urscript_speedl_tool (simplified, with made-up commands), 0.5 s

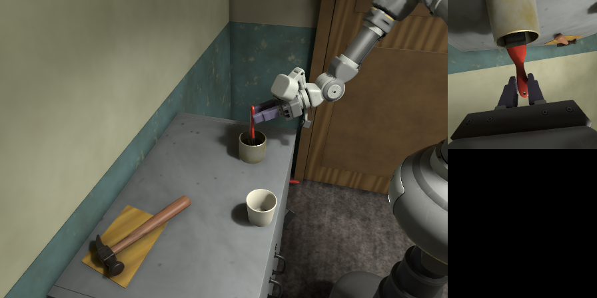R 81 554 818, -94 31 -14, 15 1 -99, 23. Camera 1605, -2 64 77, 100 3 0

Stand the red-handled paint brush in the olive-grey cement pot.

speedl(in_tool([0.000, 0.000, 0.000, 0.00, 0.00, 0.00]), a=5)
rq_move(107)
